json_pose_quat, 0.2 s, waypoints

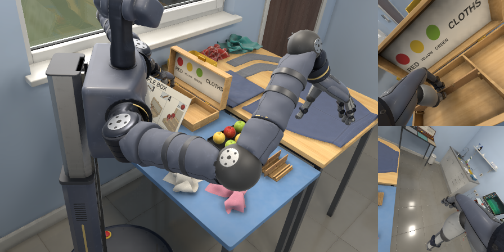R 568 -224 536, 0 0 -100, 100 0 0, 96, tips 15 -12 123, 21 106 124, 4 106 125, -13 107 122, -28 104 102. L 226 662 53, 8 4 -100, -78 -61 -9, 0, tips 15 -41 124, 23 -54 126, 6 -54 125, -10 -42 56, -22 -42 51. Base. Camera 121 -965 1061, 11 79 -60, 99 -9 7
{"right": {"position": [0.568, -0.224, 0.536], "rotation": [0.000, -0.707, -0.707, 0.000], "gripper": 0.096, "thumb": [0.015, -0.012, 0.123], "index": [0.021, 0.106, 0.124], "middle": [0.004, 0.106, 0.125], "ring": [-0.013, 0.107, 0.122], "little": [-0.028, 0.104, 0.102]}, "left": {"position": [0.226, 0.662, 0.053], "rotation": [0.036, -0.898, 0.438, -0.030], "gripper": 0.000, "thumb": [0.015, -0.041, 0.124], "index": [0.023, -0.054, 0.126], "middle": [0.006, -0.054, 0.125], "ring": [-0.010, -0.042, 0.056], "little": [-0.022, -0.042, 0.051]}, "base": [0.000, 0.000, 0.000]}

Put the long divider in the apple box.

{"left": {"position": [0.226, 0.662, 0.049], "thumb": [0.019, -0.067, 0.112], "index": [0.020, -0.039, 0.120], "middle": [0.005, -0.041, 0.118], "ring": [-0.011, -0.042, 0.057]}}
